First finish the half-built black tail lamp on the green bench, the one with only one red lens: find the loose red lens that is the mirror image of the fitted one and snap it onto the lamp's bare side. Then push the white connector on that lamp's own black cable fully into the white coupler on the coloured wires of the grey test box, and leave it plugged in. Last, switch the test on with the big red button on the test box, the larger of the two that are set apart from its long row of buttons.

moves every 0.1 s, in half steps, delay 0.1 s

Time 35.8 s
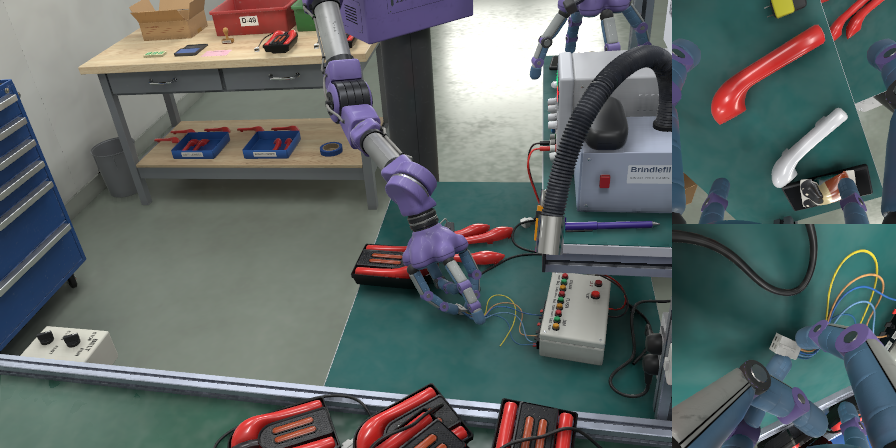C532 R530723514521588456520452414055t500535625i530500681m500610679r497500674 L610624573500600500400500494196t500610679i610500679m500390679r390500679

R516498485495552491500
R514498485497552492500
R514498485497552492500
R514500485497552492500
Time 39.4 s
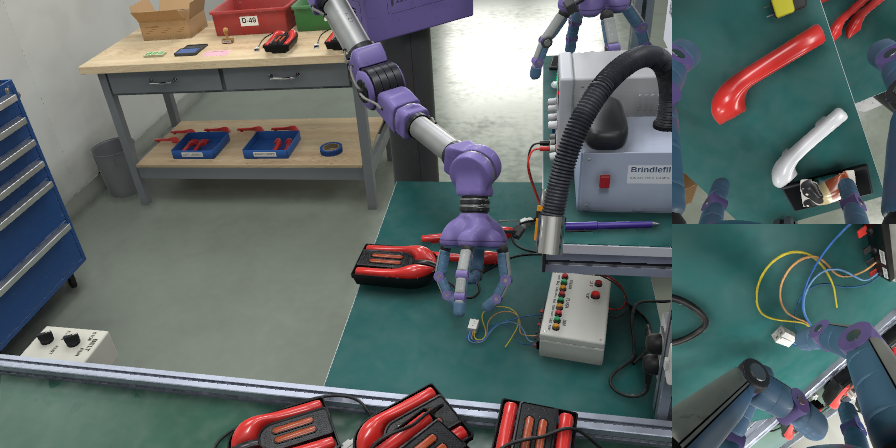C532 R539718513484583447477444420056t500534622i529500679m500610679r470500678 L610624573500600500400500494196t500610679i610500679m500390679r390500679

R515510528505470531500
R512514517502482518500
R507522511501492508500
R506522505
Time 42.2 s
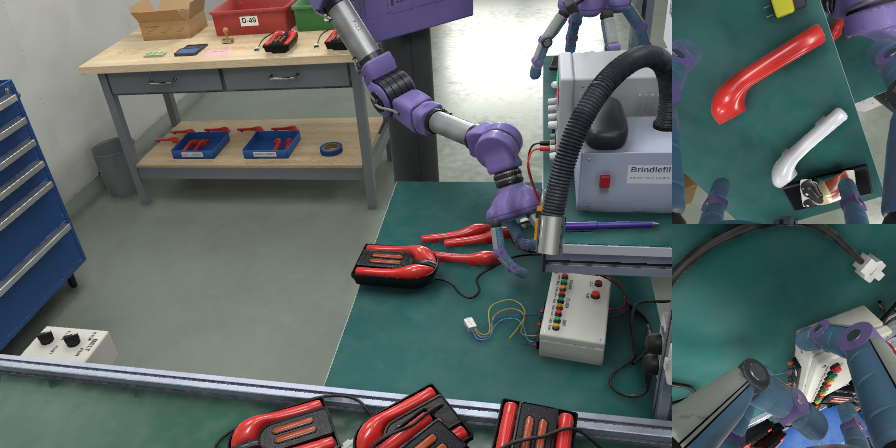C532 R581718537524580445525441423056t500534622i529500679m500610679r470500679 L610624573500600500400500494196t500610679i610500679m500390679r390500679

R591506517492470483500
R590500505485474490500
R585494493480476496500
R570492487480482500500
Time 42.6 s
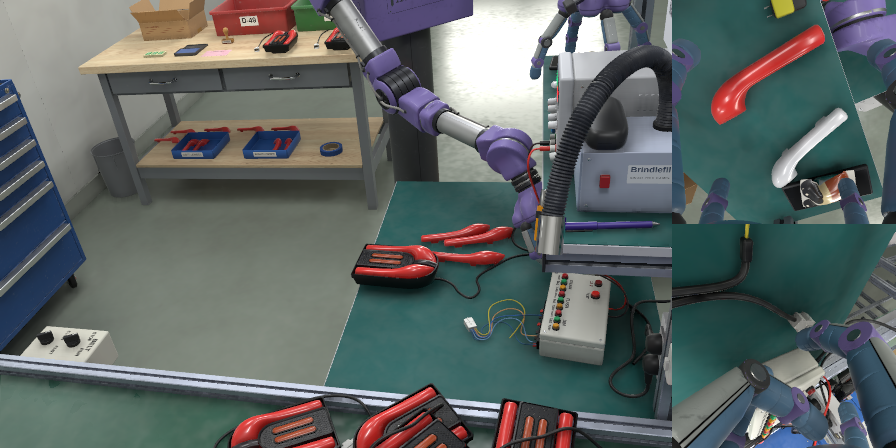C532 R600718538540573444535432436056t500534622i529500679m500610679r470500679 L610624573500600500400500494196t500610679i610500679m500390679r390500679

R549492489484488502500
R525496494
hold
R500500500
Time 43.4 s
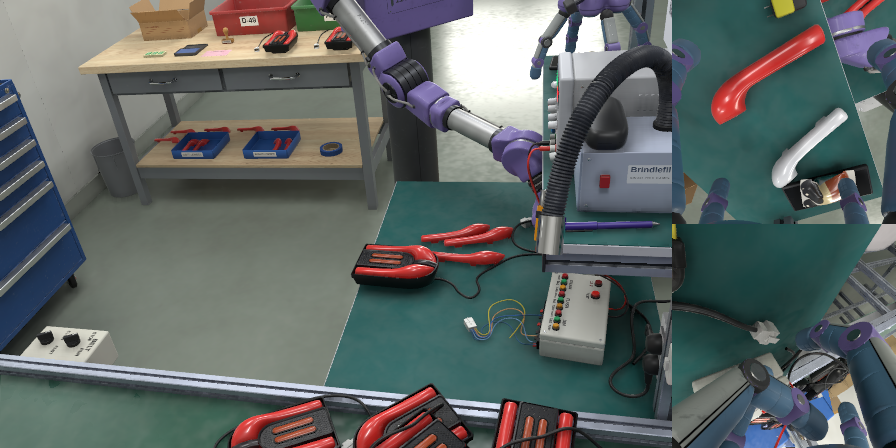C532 R607719536542569441539428442056t500534622i529500679m500610679r470500679 L610624573500600500400500494196t500610679i610500679m500390679r390500679

R500534500502506504500t500501502
R498530500502506504500
R498520502t500500499
hold
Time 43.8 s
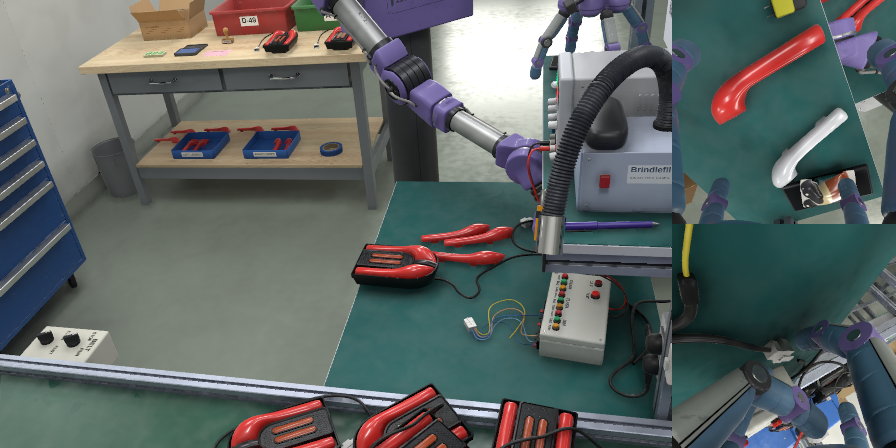C532 R606725536538571440538429441055t500535623i529500679m500610679r470500679 L610624573500600500400500494196t500610679i610500679m500390679r390500679

hold
hold
Rt500500501i496500500r504500500
Rt500500502
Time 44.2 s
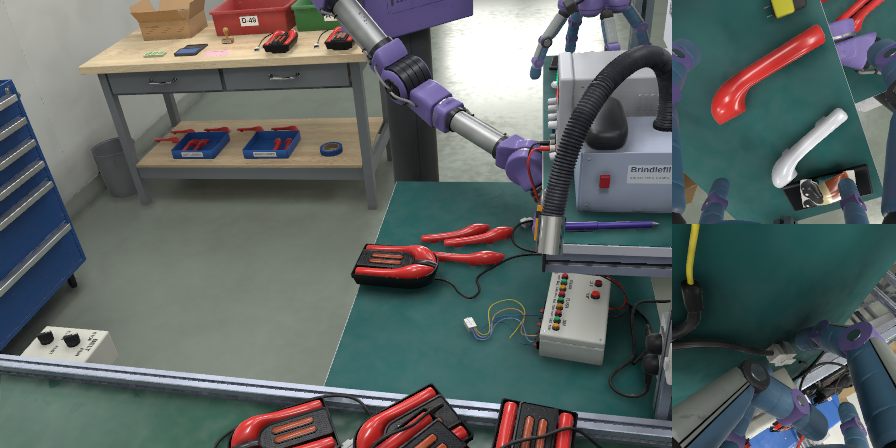C532 R606725536538571440538429441056t500534622i529500679m500610679r471500679 L610624573500600500400500494196t500610679i610500679m500390679r390500679

Rt500500501i496500500r504500500
Rt500500499i496500500r504500500
Ri496500500r504500500
Ri496500500r504500500
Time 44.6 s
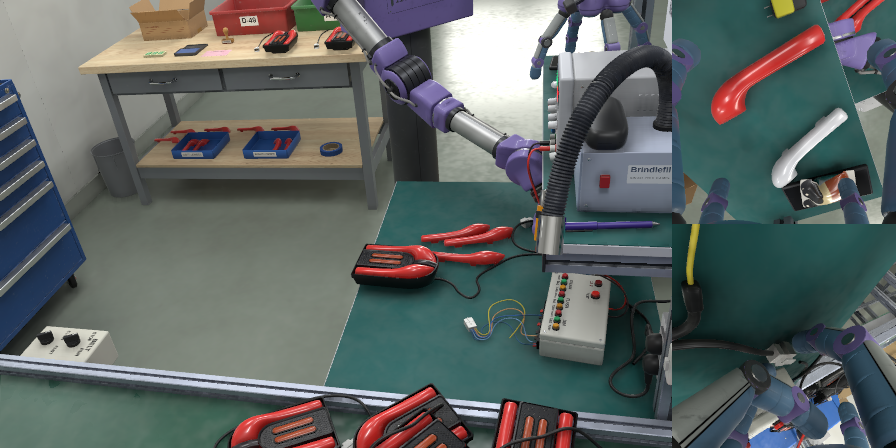C532 R606725536538571440538429441056t500534622i524500679m500610679r476500679 L610624573500600500400500494196t500610679i610500679m500390679r390500679

Ri496500500r504500500
Rt500500501i496500500r504500500
Rt500500502i496500500r504500500
Rt500500501i496500500r504500500
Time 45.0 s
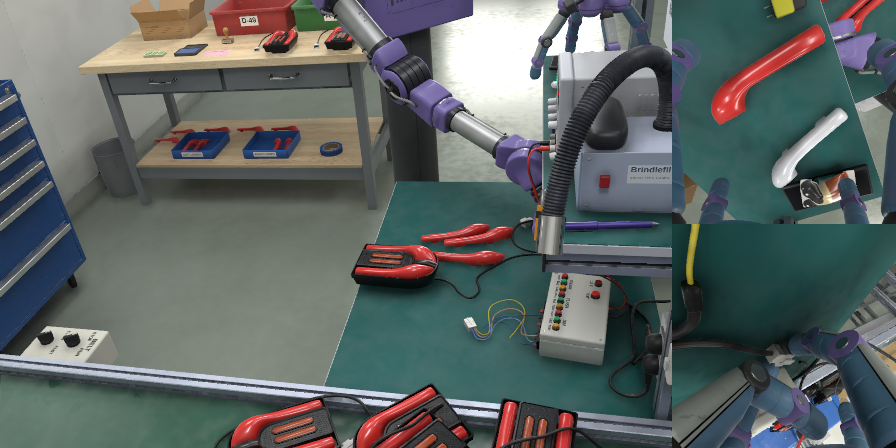C532 R606725536538571440538429441056t500534623i519500680m500610679r480500679 L610624573500600500400500494196t500610679i610500679m500390679r390500679

Rt500500499i496500500r504500500
hold
R500498500i496499499r504500500
R500486500500498500500i495499498
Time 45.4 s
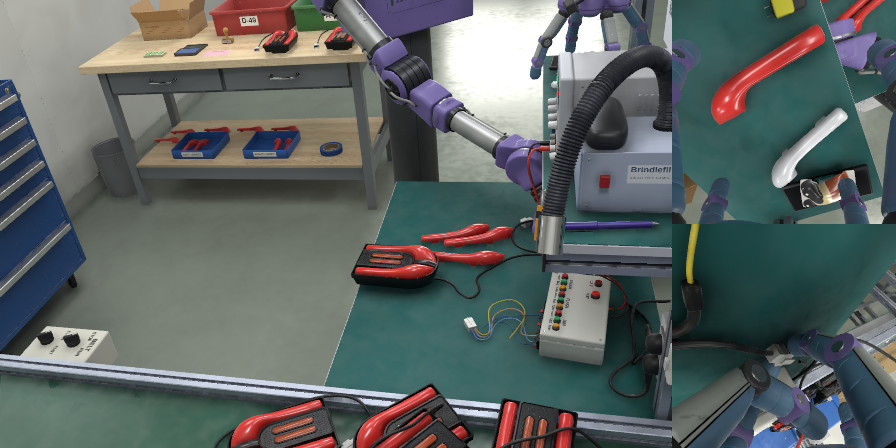C532 R606725536538571440538429441056t500535622i519500681m500610679r481500681 L610624573500600500400500494196t500610679i610500679m500390679r390500679

R500474498500496498500t500500501r505500499
R500468498500494498500t500500502r506501497
R496470500500496496500t500500501
R478472504507504491500
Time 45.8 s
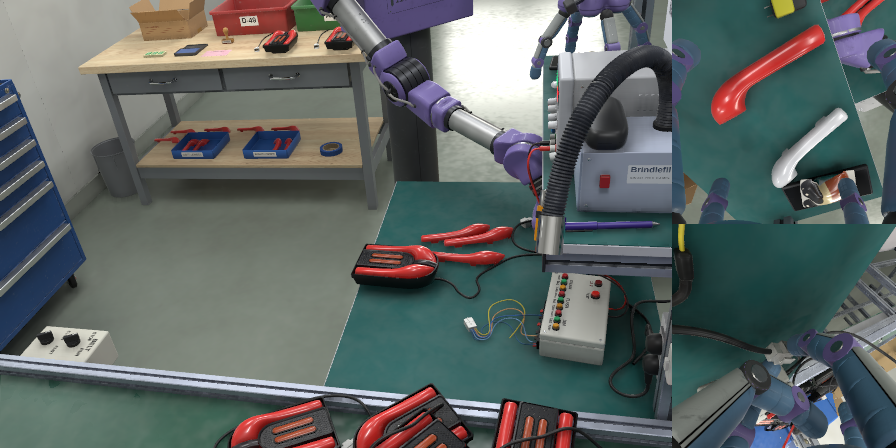C532 R606719536541570442539429442056t500534624i518500681m500610679r482500681 L610624573500600500400500494196t500610679i610500679m500390679r390500679

R455472508516514482500
R433466509525522472500
R421462510529526467500
R417462504529528471500
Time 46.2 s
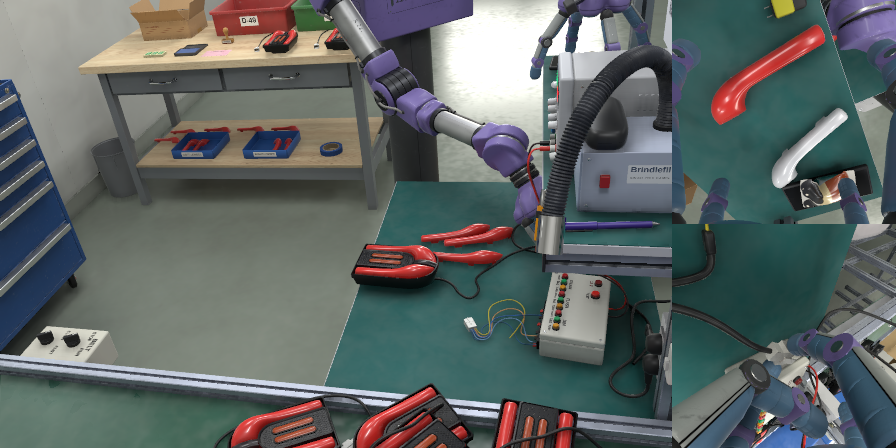C532 R593711539546570446516434427055t500535623i519500681m500610679r482501681 L610624573500600500400500494196t500610679i610500679m500390679r390500679

R420468494525530476500
R426476474515532489500
R430488455508534503500
R436494439501536512500
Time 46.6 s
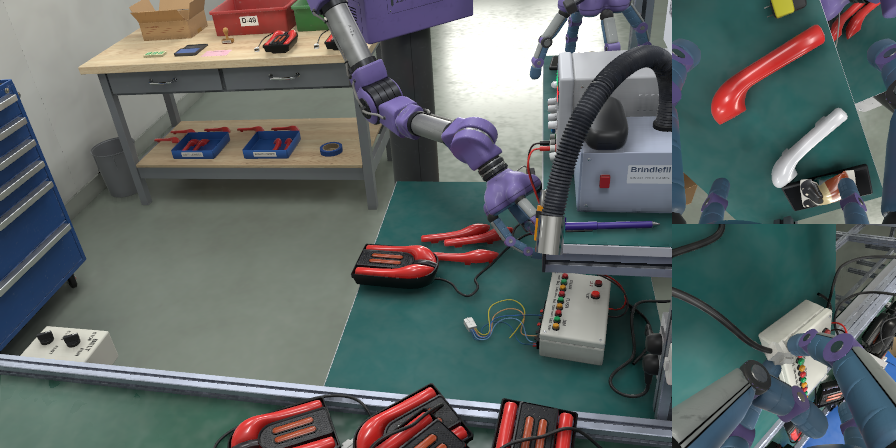C532 R577706535540573444492442419055t500535623i519500681m500610679r482500681 L610624573500600500400500494196t500610679i610500679m500390679r390500679

R436500435496536518500
R435510443494536523500
R432520453493538525500
R431534469493538529500
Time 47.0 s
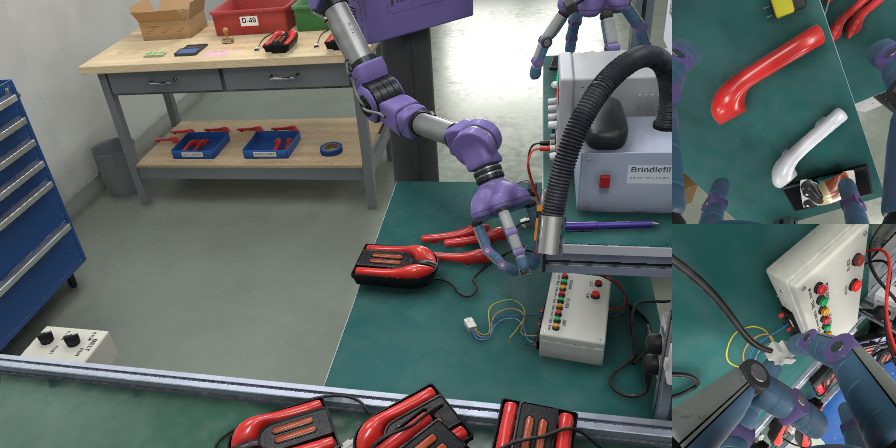C532 R562708522513575435480438424055t500535623i519500681m500610679r482500681 L610624573500600500400500494196t500610679i610500679m500390679r390500679

R430544481493536531500
R435546487493532529500
R443544490493528525500
R462536494496518518500
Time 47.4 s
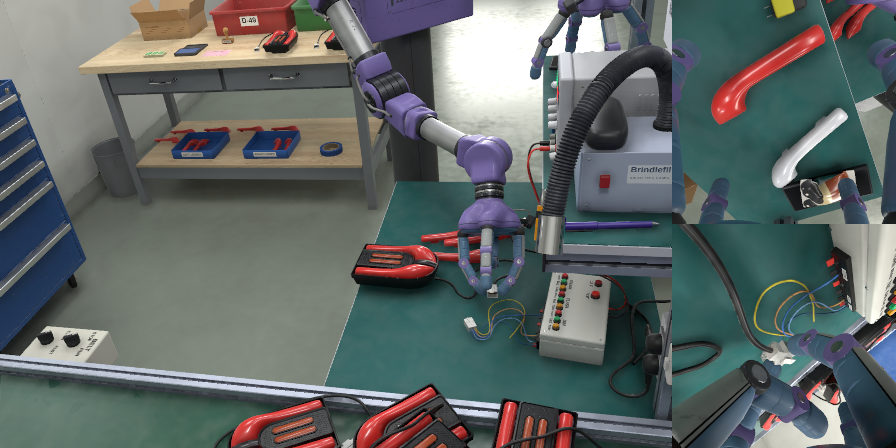C532 R546718519483572433476431432055t500535623i519500681m500610679r482500681 L610624573500600500400500494196t500610679i610500679m500390679r390500679

R482532498499510510500
R494528499
R498528502
R500516502
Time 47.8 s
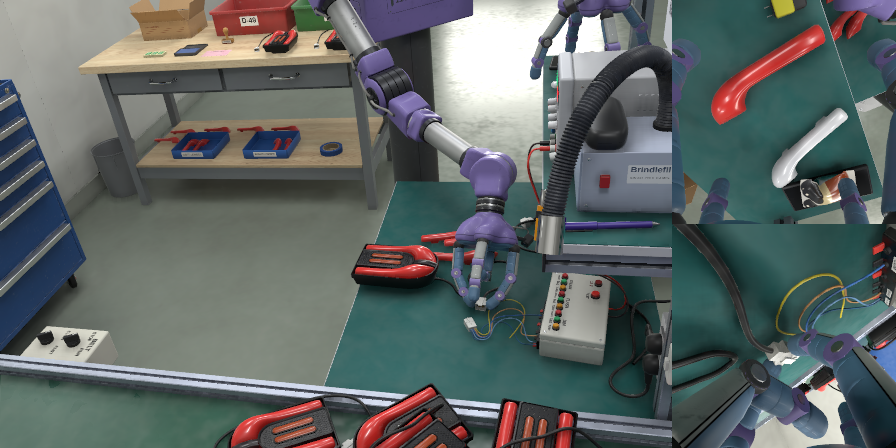C532 R544724519477571434476430433056t500535624i519500681m500610679r482500681 L610624573500600500400500494196t500610679i610500679m500390679r390500679

hold
hold
R500502500
hold
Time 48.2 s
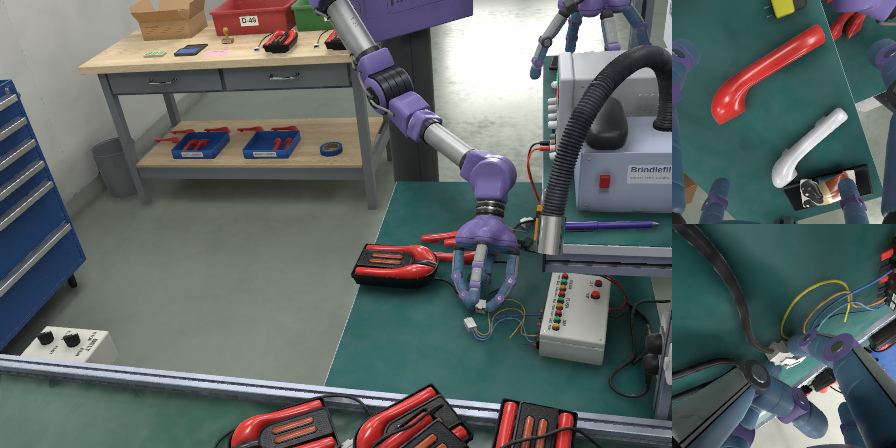C532 R544725519477571434476430433055t500535623i519500681m500610679r482500681 L610624573500600500400500494196t500610679i610500679m500390679r390500679

hold
hold
hold
hold
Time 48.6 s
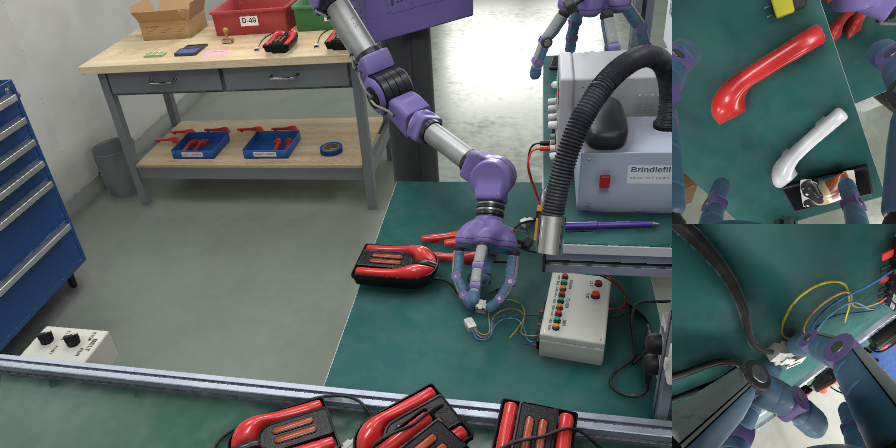C532 R544725519477571434476430433056t500535624i519500681m500610679r482500681 L610624573500600500400500494196t500610679i610500679m500390679r390500679

Rt500500498
hold
hold
hold
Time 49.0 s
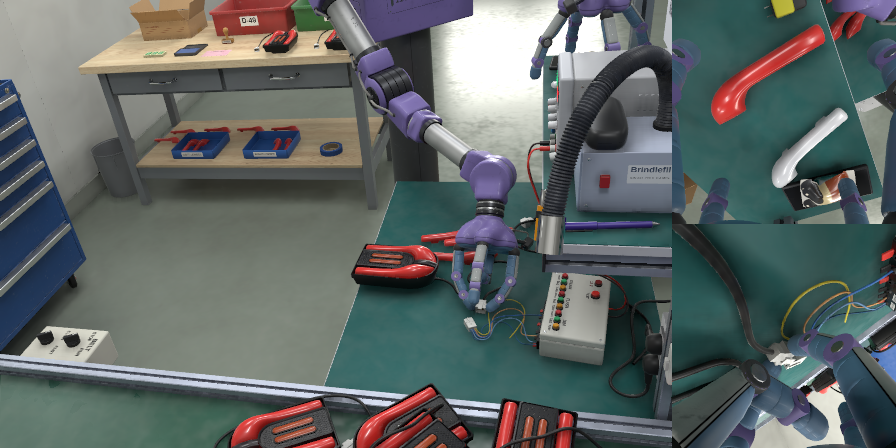C532 R544725519477571434476430433055t500535622i519500681m500610679r482500681 L610624573500600500400500494196t500610679i610500679m500390679r390500679

Rt500500501
hold
hold
Rt500500499i507500500r493500500
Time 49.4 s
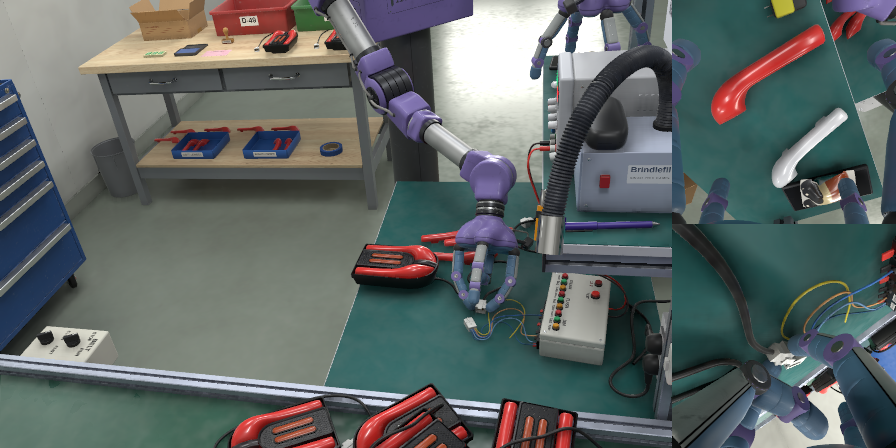C532 R544725519477571434476430433055t500535622i519500681m500610679r482500681 L610624573500600500400500494196t500610679i610500679m500390679r390500679

hold
Ri507500500r493500500
Ri506500500r493500500
Rt500500501i504500499r494500499
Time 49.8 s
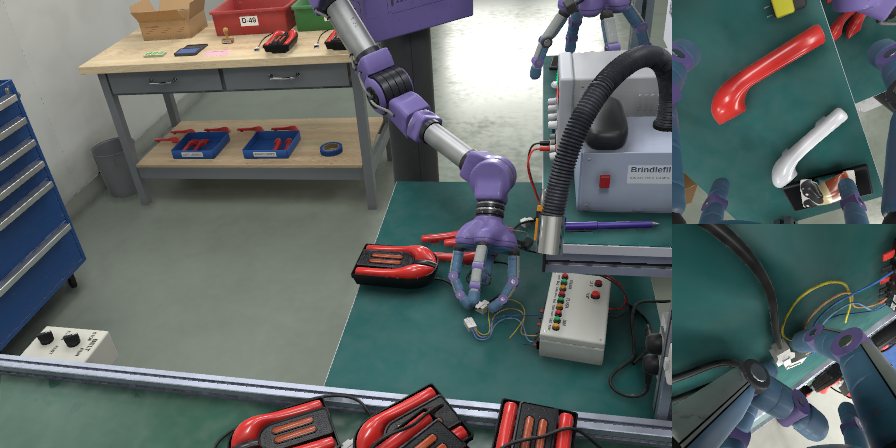C532 R544725519477571434476430433055t500535621i526500681m500610679r474500680 L610624573500600500400500494196t500610679i610500679m500390679r390500679

Ri503500499
Ri502500499
hold
hold
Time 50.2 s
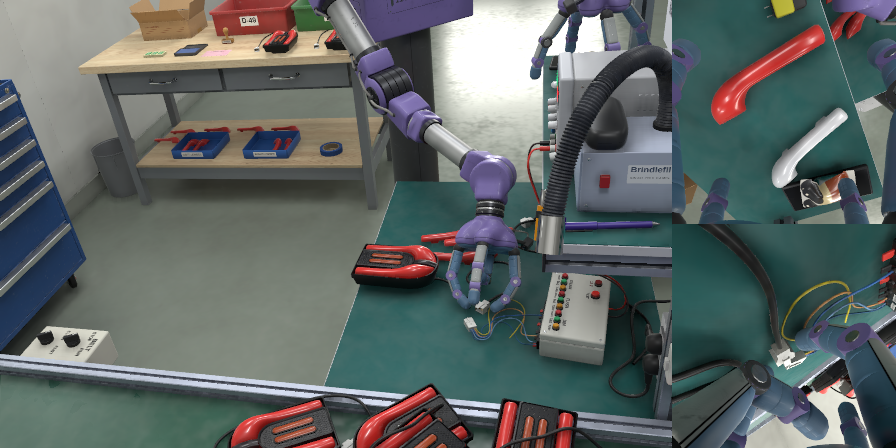C532 R544725519477571434476430433055t500535622i529500679m500610679r470500679 L610624573500600500400500494196t500610679i610500679m500390679r390500679

hold
hold
hold
R500500500502510496500t500500501
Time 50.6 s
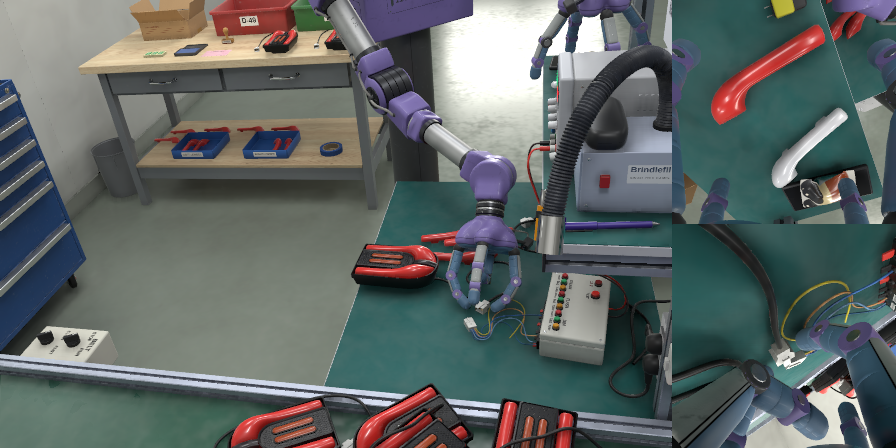C532 R544725519477571434476430433055t500535622i529500679m500610679r470500679 L610624573500600500400500494196t500610679i610500679m500390679r390500679

R500498498505520490500t500500499
R500496496505524488500
R498498498507524489500
R500498498507524489500
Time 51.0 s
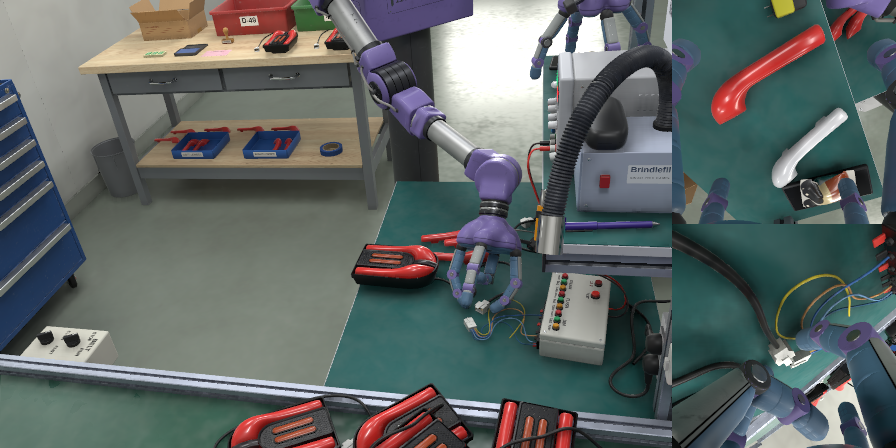C532 R543725519472575440460434436055t500535621i530500679m500610679r470501679 L610624573500600500400500494196t500610679i610500679m500390679r390500679

R500498496507522489500t500500501
R500500498505514492500t500500503
R500500500t500500501r500498499
Rt500500499
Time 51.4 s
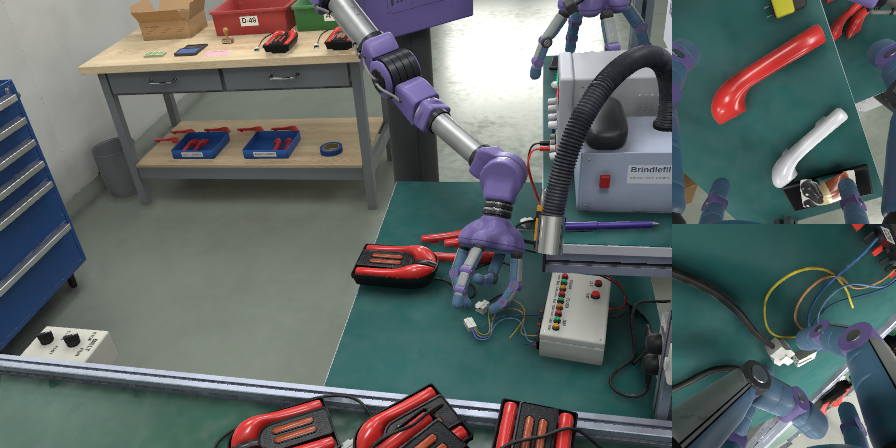C532 R543725519470578445450439439055t500535624i530500679m500610679r471501679 L610624573500600500400500494196t500610679i610500679m500390679r390500679

Rr499497500
Ri496500500
Rr504499500
Rt500500501i496500500
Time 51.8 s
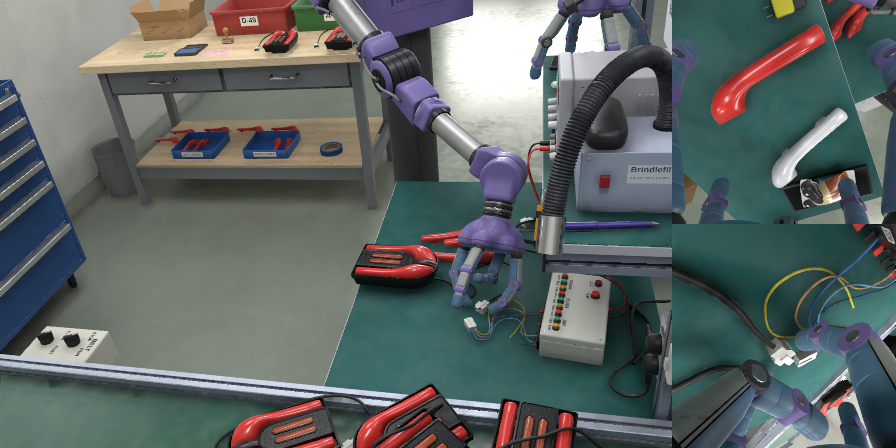C532 R543724519470578446450439439055t500535622i527500680m500610679r471500678 L610624573500600500400500494196t500610679i610500679m500390679r390500679

Rt500500503i496500500
Rt500500501i496500500
Rt500500498i496500500r502500500
Ri496500500
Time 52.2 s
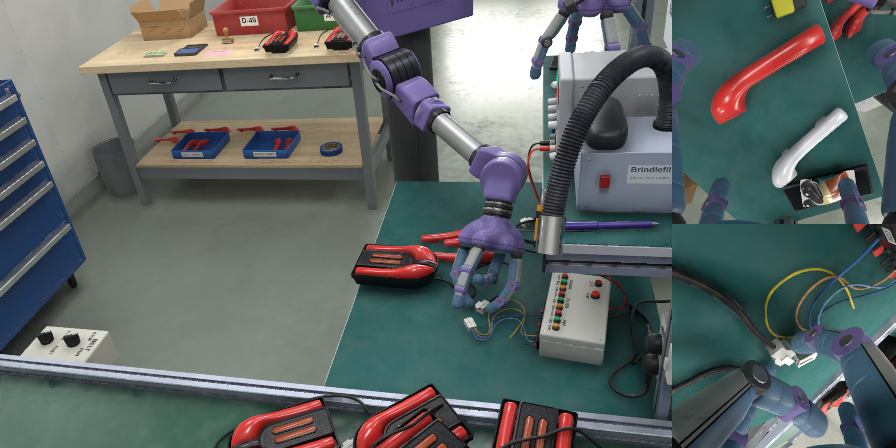C532 R543725519470578446450439439055t500535623i523500680m500610679r475500678 L610624573500600500400500494196t500610679i610500679m500390679r390500679

Ri496500500r502500500
Ri496500500
Rt500500502i496500500
Rt500500503i495500499
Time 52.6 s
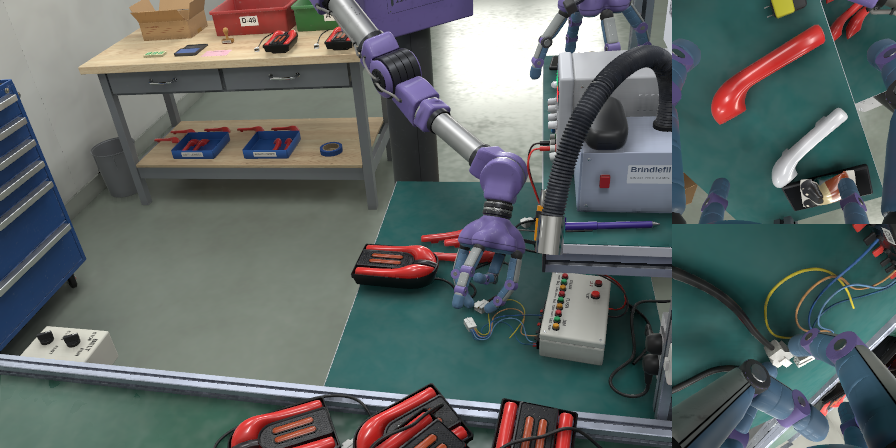C532 R543725519470578446450439439055t500535622i518500680m500610679r477500678 L610624573500600500400500494196t500610679i610500679m500390679r390500679

Rt500500501i494500498
Rt500499498i494500497
Ri493499497r502500500
R500500500500498500500i495499498
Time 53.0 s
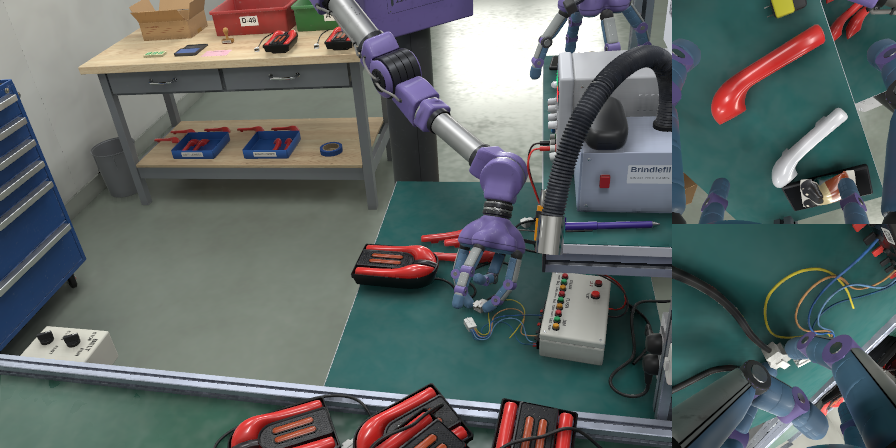C532 R543724519470578445450439439056t500534622i514500679m500610679r476500679 L610624573500600500400500494196t500610679i610500679m500390679r390500679

R500500502500488500500
R498498504500478500500t500500501i497500499r504500498
R495498506500474500500t500501502
R496498504500468500500
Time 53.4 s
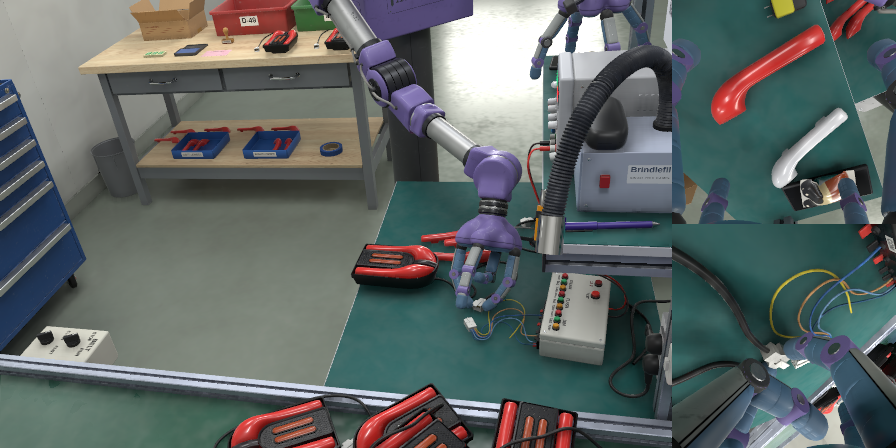C532 R543724519478579442459439432056t500534623i514500679m500610679r476500679 L610624573500600500400500494196t500610679i610500679m500390679r390500679

R496498502500456500500
R496498502500448500500
R500500504498446500500
R500500502498444500500
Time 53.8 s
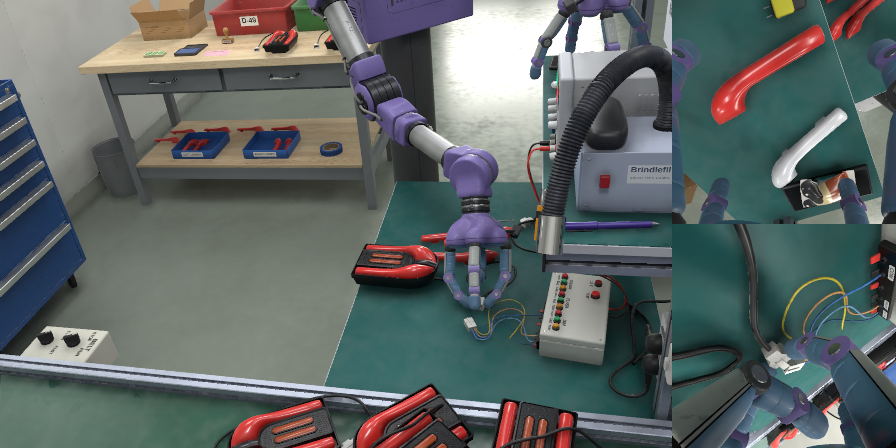C532 R544723520499579438485439422055t500535623i514500679m500610679r476500679 L610624573500600500400500494196t500610679i610500679m500390679r390500679

R500500502500444498500
R500500500500444498500
R502502500500442498500
R504500500500442498500
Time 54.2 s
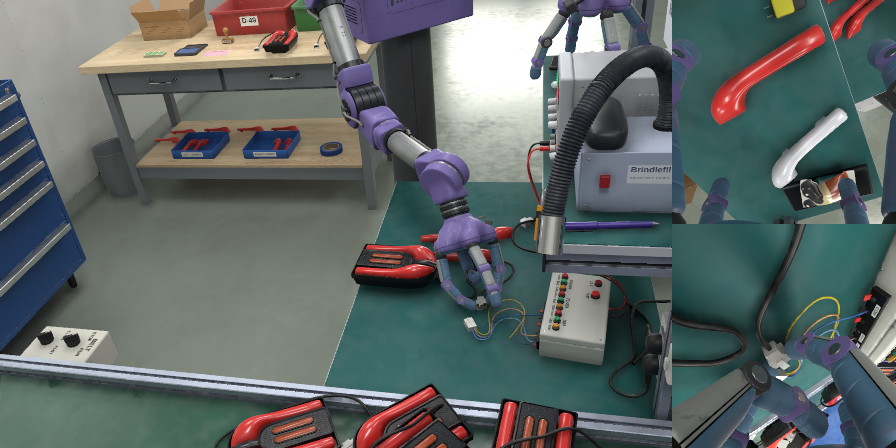C532 R545724520524579443518439423055t500535623i515500680m500610679r476499679 L610624573500600500400500494196t500610679i610500679m500390679r390500679

R504500500502444498500
R504500500502446498500
R502498498500450498500
R502500498500460498500
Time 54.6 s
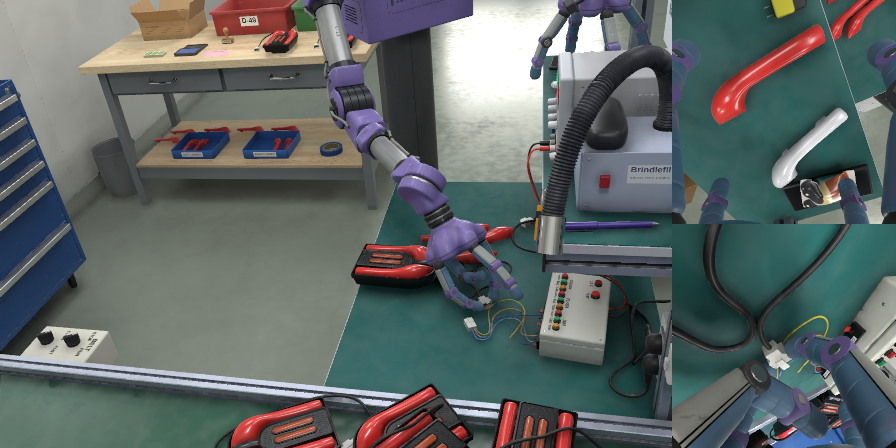C532 R546723521544578456546439436055t500535623i515501680m500610679r476499679 L610624573500600500400500494196t500610679i610500679m500390679r390500679

R502500498502478498500
hold
hold
hold
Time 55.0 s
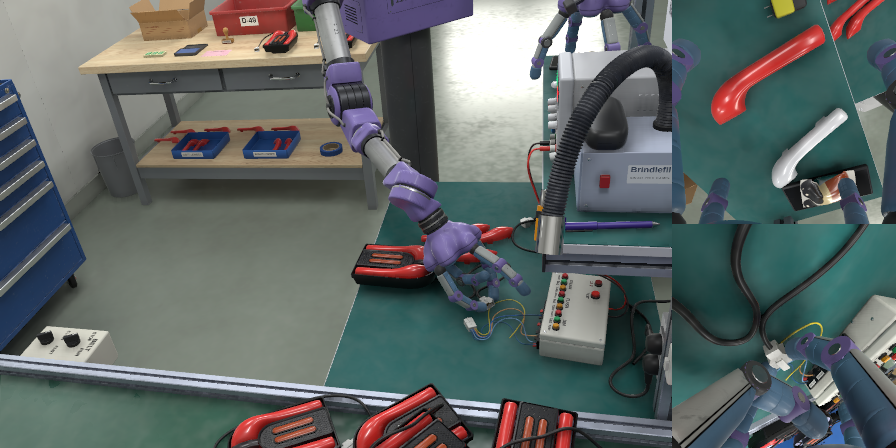C532 R547723521548578461551439440055t500535623i514501680m500610679r476499679 L610624573500600500400500494196t500610679i610500679m500390679r390500679

hold
hold
hold
hold
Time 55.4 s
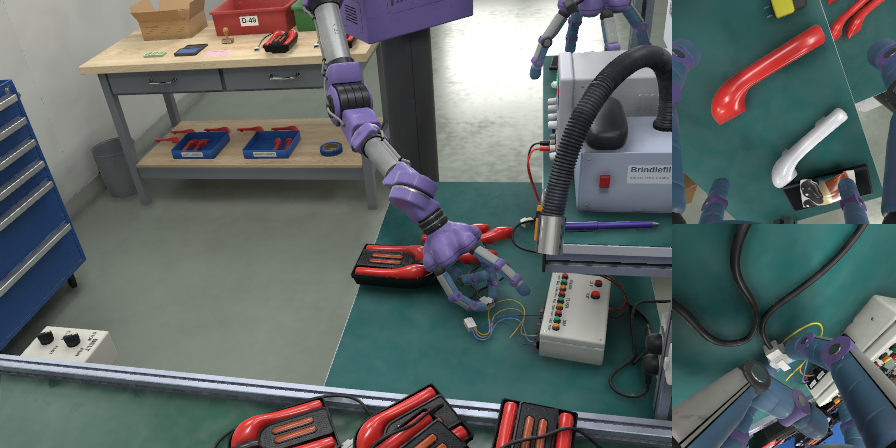C532 R547723521548578461551439440055t500535623i515501680m500610679r476499679 L610624573500600500400500494196t500610679i610500679m500390679r390500679

hold
hold
hold
hold
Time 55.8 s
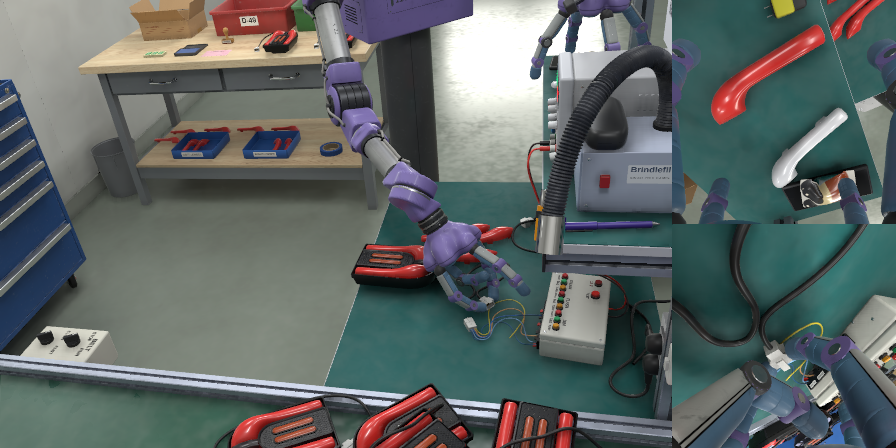C532 R547723521548579461551439440055t500535623i515501680m500610679r476499679 L610624573500600500400500494196t500610679i610500679m500390679r390500679

hold
hold
hold
hold
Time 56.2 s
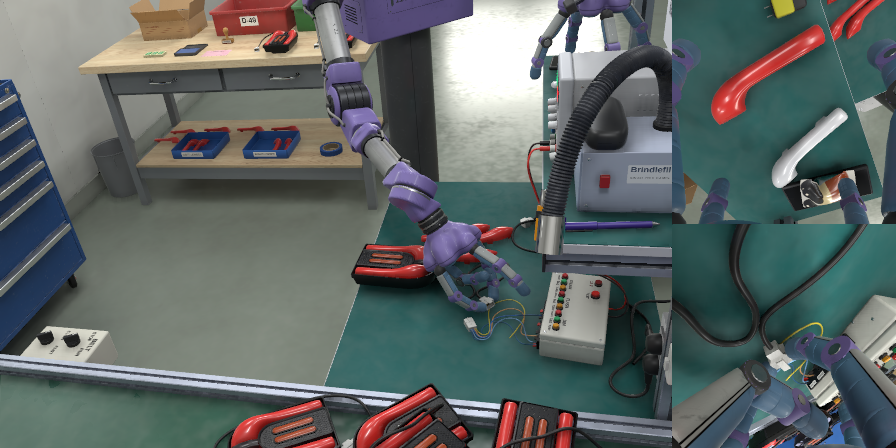C532 R547723521548579461551439440055t500535623i515501680m500610679r476499679 L610624573500600500400500494196t500610679i610500679m500390679r390500679

hold
hold
hold
hold
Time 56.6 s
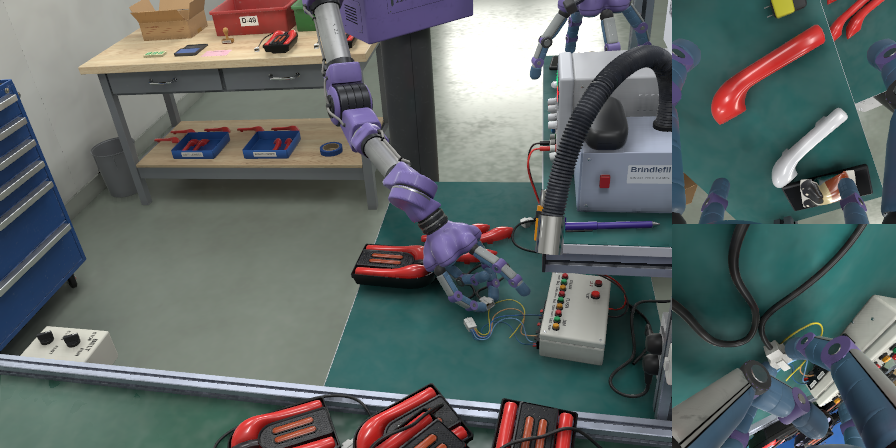C532 R547723521548579461551439440055t500535623i515501680m500610679r476499679 L610624573500600500400500494196t500610679i610500679m500390679r390500679

R500500502503518506500
R500500504509538515500
R501498506510548519500
R502496504510550519500
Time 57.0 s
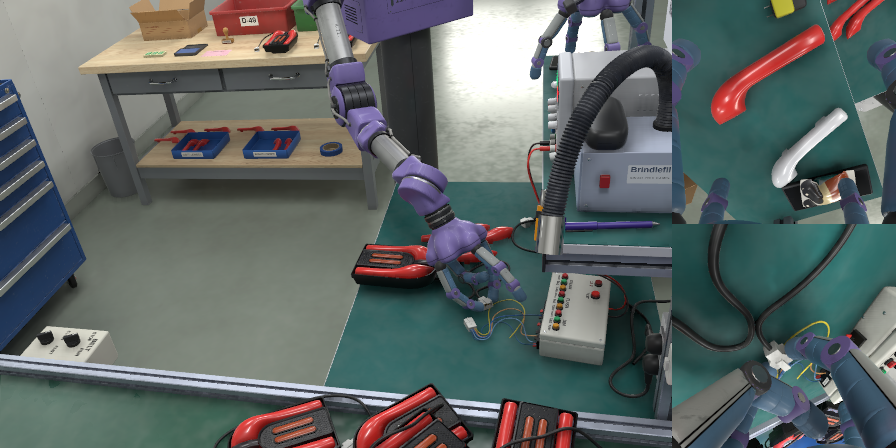C532 R546724522533584457541446427055t500535623i514500680m500610679r476500679 L610624573500600500400500494196t500610679i610500679m500390679r390500679

R500498502508552517500
R500498502507552515500
R498500504505552511500
R498500504504554504500
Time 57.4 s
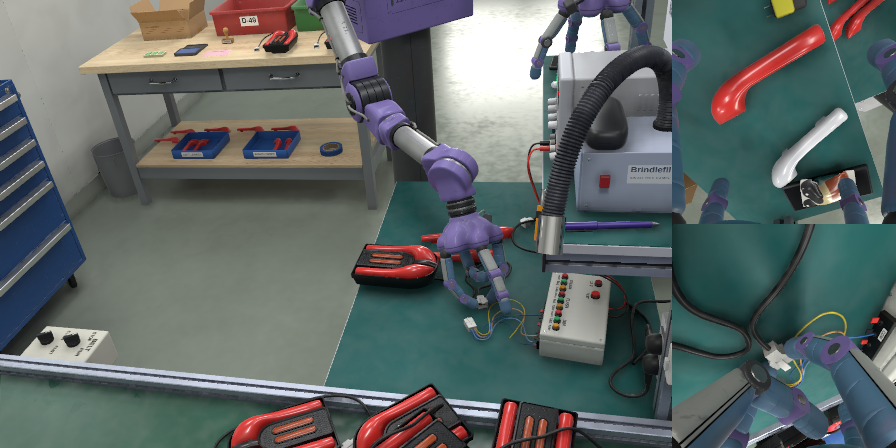C532 R545724522508589454515453413055t500535623i514500680m500610679r476500679 L610624573500600500400500494196t500610679i610500679m500390679r390500679

R497504506502554502500
R498502504500550502500
R500502504500530502500
hold
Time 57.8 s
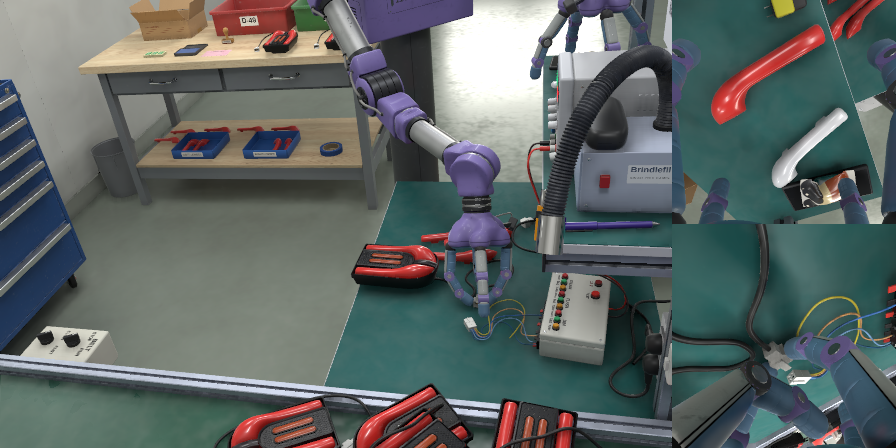C532 R544724523492589455486454412055t500535623i514500679m500610679r476500679 L610624573500600500400500494196t500610679i610500679m500390679r390500679

R498500502500502502500
hold
hold
hold
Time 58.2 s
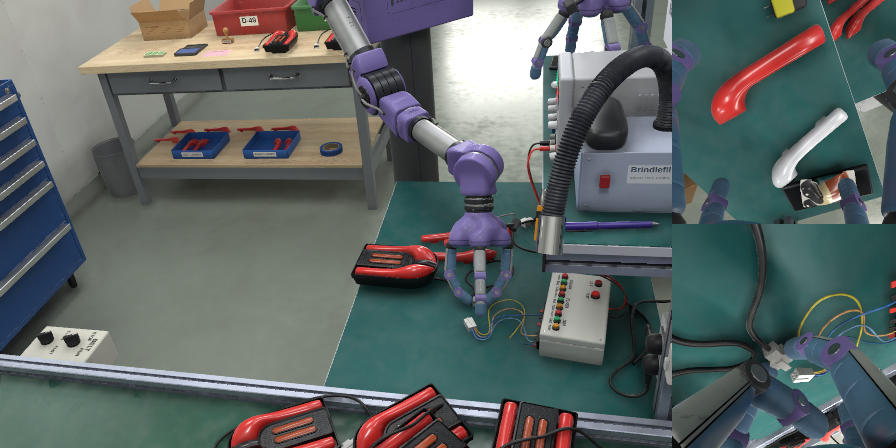C532 R544724523491589455486454412055t500535623i514500679m500610679r476500679 L610624573500600500400500494196t500610679i610500679m500390679r390500679

Rt500499498
hold
hold
Ri507500500r493500499
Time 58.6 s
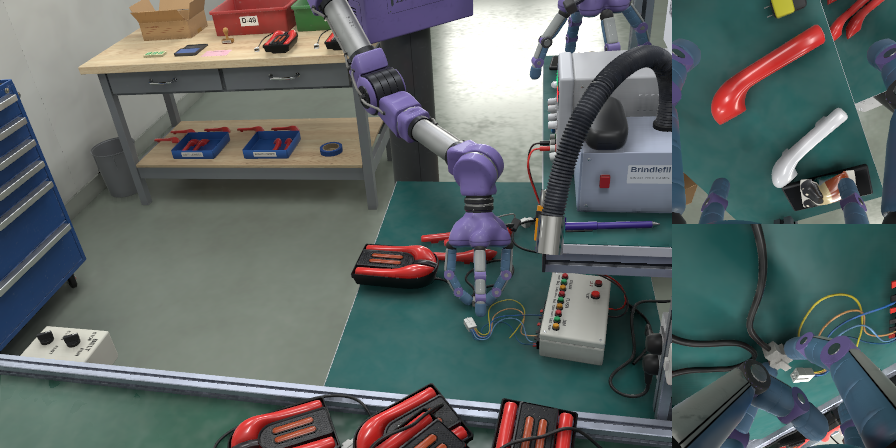C532 R544724523491589455486454412056t500534621i514500679m500610679r476500679 L610624573500600500400500494196t500610679i610500679m500390679r390500679

hold
Ri507500500r493500499
Rt500500501i507500500r492500501
Ri504500500r495500501
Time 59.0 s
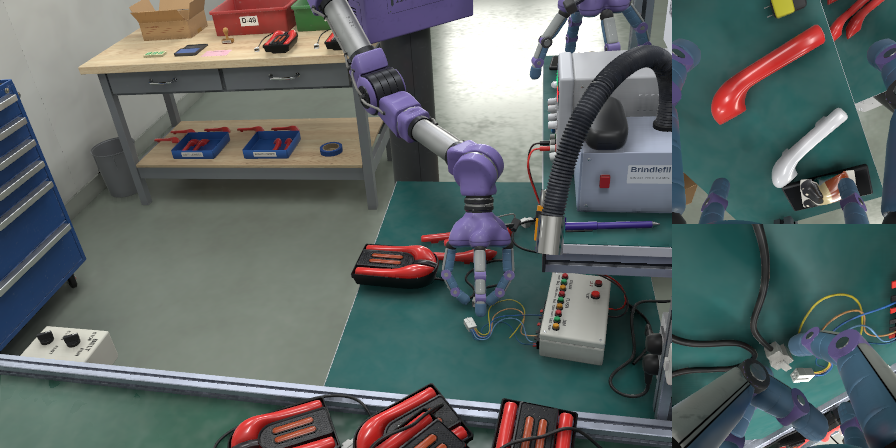C532 R544724523491589455486454412056t500534622i522500679m500610679r468500678 L610624573500600500400500494196t500610679i610500679m500390679r390500679

Rr497500501
Ri501500500
hold
hold
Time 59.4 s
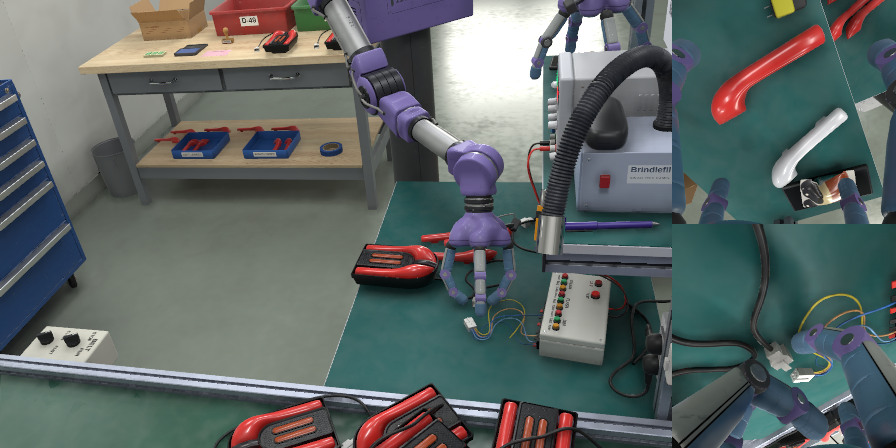C532 R544724523491589455486454412056t500534622i524500679m500610679r465500678 L610624573500600500400500494196t500610679i610500679m500390679r390500679

hold
hold
R500480498
R498464496500498498500
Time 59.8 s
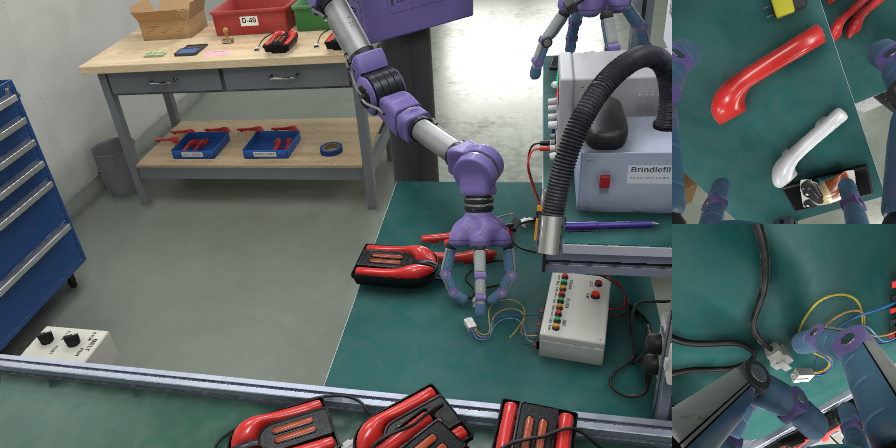C532 R544723523491589455486454412056t500534622i524500679m500610679r465500678 L610624573500600500400500494196t500610679i610500679m500390679r390500679

R490466479498488498500
R478484460496476500500
R468496440496466500500
R466502434496460498500
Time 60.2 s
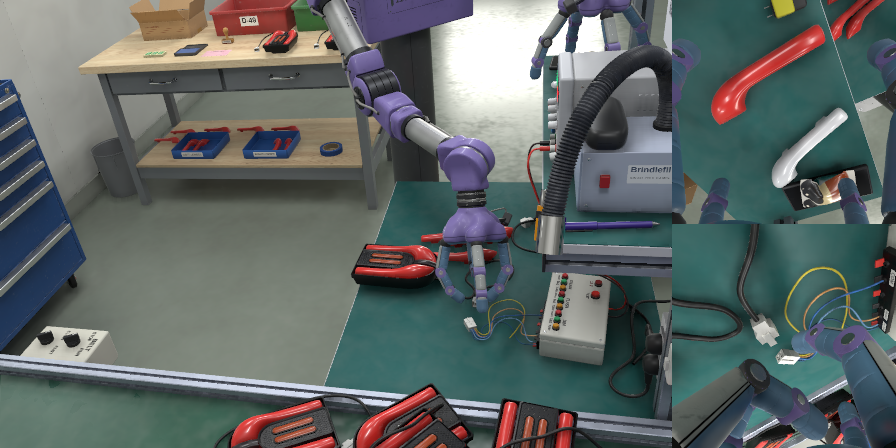C532 R540719515499588452500452412056t500534622i524500679m500610679r465500678 L610624573500600500400500494196t500610679i610500679m500390679r390500679

R468500438496464498500
R475500453496472498500
R486498475496484498500
R495500491
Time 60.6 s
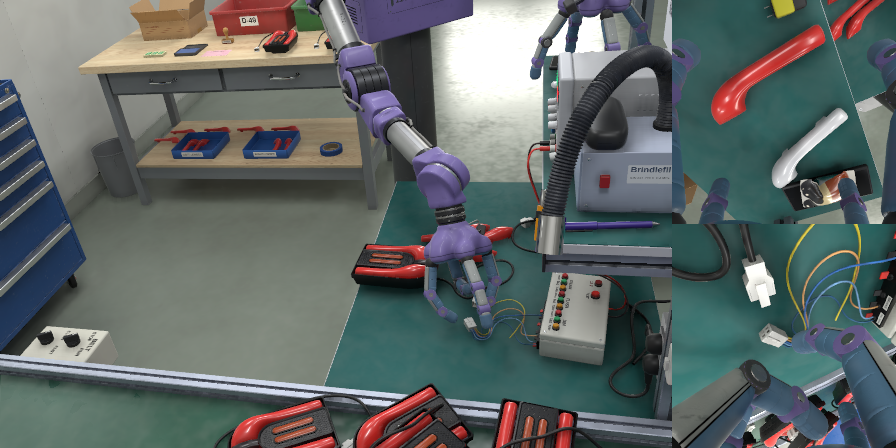C532 R535719506510587451517450415056t500534622i524500679m500610679r465500678 L610624573500600500400500494196t500610679i610500679m500390679r390500679

hold
hold
Rr507500501
hold
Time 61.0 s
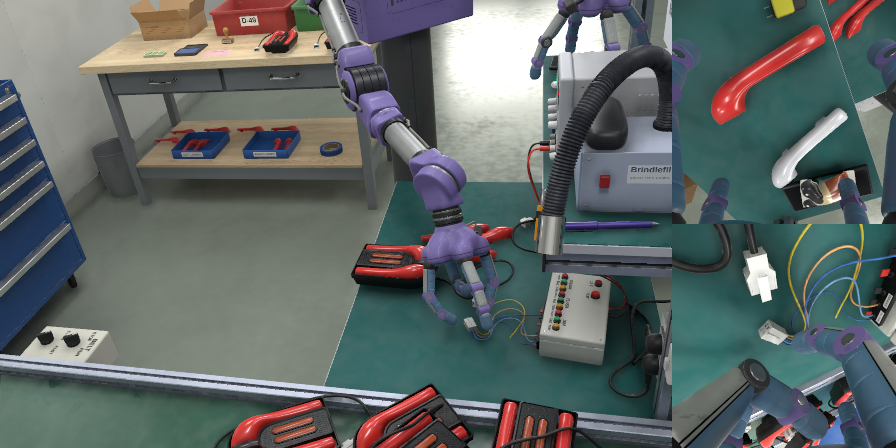C532 R535719506510586451517450415056t500534622i524500679m500610679r466500679 L610624573500600500400500494196t500610679i610500679m500390679r390500679

Rr507500500
Rr507500500
Rr507500500
Rr507500499
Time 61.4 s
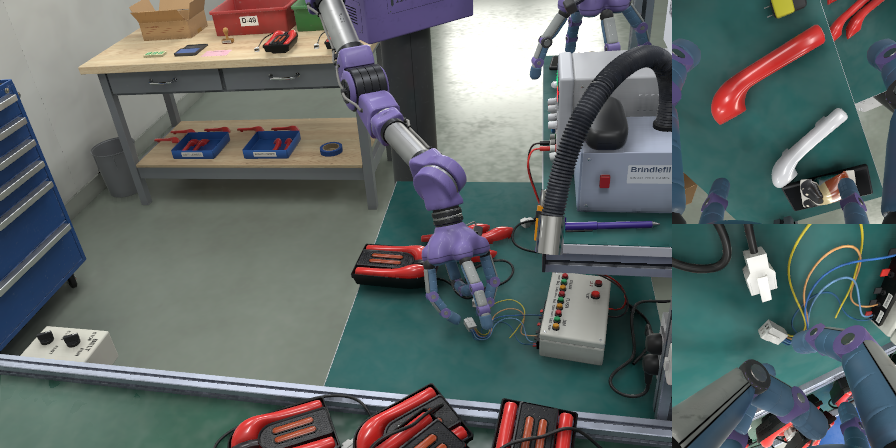C532 R535719505510586451517450415056t500534622i524500679m500610679r475500680 L610624573500600500400500494196t500610679i610500679m500390679r390500679

Rr505500499
hold
hold
R500514500500498500500t500500501
